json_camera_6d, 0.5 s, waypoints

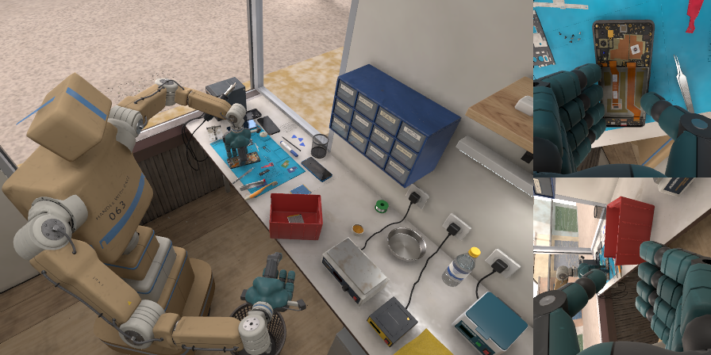R 37 295 1096, 26 -42 87, 7 91 42, 42, tips 0 -35 180, 43 33 183, 14 33 183, -14 33 183, -43 33 183. L -136 -105 1684, 0 67 75, 34 70 -62, 50, tips 0 39 180, 43 -37 184, 14 -37 184, -14 -37 184, -43 -37 184. Camera 1213, -1 -67 -74
{"right": {"position": [0.037, 0.295, 1.096], "rotation": [0.964, 0.048, -0.260, 0.067, 0.906, 0.417], "gripper": 0.042, "thumb": [0.000, -0.035, 0.180], "index": [0.043, 0.033, 0.183], "middle": [0.014, 0.033, 0.183], "ring": [-0.014, 0.033, 0.183], "little": [-0.043, 0.033, 0.183]}, "left": {"position": [-0.136, -0.105, 1.684], "rotation": [0.939, -0.255, 0.231, 0.344, 0.701, -0.625], "gripper": 0.050, "thumb": [0.000, 0.039, 0.180], "index": [0.043, -0.037, 0.184], "middle": [0.014, -0.037, 0.184], "ring": [-0.014, -0.037, 0.184], "little": [-0.043, -0.037, 0.184]}}

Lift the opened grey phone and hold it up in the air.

{"right": {"position": [0.037, 0.295, 1.096], "rotation": [0.964, 0.048, -0.260, 0.067, 0.906, 0.417], "gripper": 0.043, "thumb": [0.000, -0.036, 0.180], "index": [0.043, 0.033, 0.183], "middle": [0.014, 0.033, 0.183], "ring": [-0.014, 0.033, 0.183], "little": [-0.043, 0.033, 0.183]}, "left": {"position": [-0.136, -0.104, 1.686], "rotation": [0.939, -0.256, 0.230, 0.344, 0.701, -0.624], "gripper": 0.051, "thumb": [0.000, 0.040, 0.180], "index": [0.043, -0.037, 0.184], "middle": [0.014, -0.037, 0.184], "ring": [-0.014, -0.037, 0.184], "little": [-0.043, -0.037, 0.184]}}
